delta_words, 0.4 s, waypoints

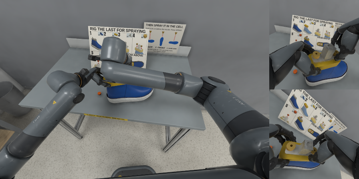R -60 391 423, 0 100 1, 21 -1 98, 18, tips 17 22 124, 26 70 125, 6 44 75, -13 40 67. L -139 427 408, 69 71 15, 21 0 -98, 52, tips 17 -12 124, 27 -79 125, 6 -80 125, -15 -73 121. Base. Head -4 51. Camera 594, 0 78 63, 100 0 0

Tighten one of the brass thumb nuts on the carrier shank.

R right 9 away 3 tipnear 1 ccw 4 open 1t500500500i500500500m500500499r500499499 L left 2 tipaway 0 close 15t504460489i498526494m500515496r500500500 B500500500 E501500
